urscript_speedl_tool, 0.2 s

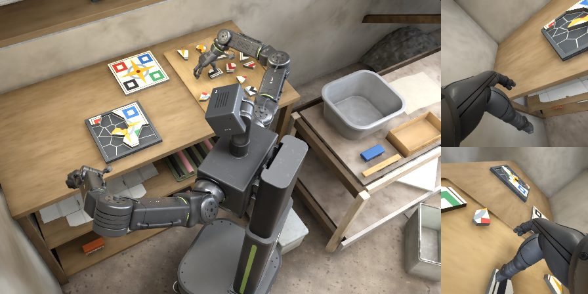R 18 1428 1476, -1 100 0, -91 -1 -41, 81, tips 13 -8 104, 20 87 105, 6 88 105, -8 33 55, -18 33 50. L -415 1381 823, 0 100 1, 78 0 -63, 79, tips 13 7 104, 20 -85 106, 5 -85 105, -8 -34 55, -18 -33 50. Base. Camera 1492, 5 80 59, 100 -6 0

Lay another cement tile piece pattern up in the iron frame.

speedl(in_tool([-0.077, -0.157, 0.041, -0.01, 0.01, -0.10]), a=5) # right
rq_move(0) # right
set_thumb([0.000, 0.000, 0.000]) # right
set_index([0.000, 0.000, 0.000]) # right
set_middle([0.000, 0.000, 0.000]) # right
set_ring([0.000, 0.000, 0.000]) # right
set_little([0.000, 0.000, 0.000]) # right
speedl(in_tool([0.000, 0.000, 0.000, 0.00, 0.00, 0.00]), a=5) # left
rq_move(5) # left
set_thumb([0.000, 0.000, 0.000]) # left
set_index([0.000, 0.000, 0.000]) # left
set_middle([0.000, 0.000, 0.000]) # left
set_ring([0.000, 0.000, 0.000]) # left
set_little([0.000, 0.000, 0.000]) # left
set_base([0.000, 0.000, 0.00])
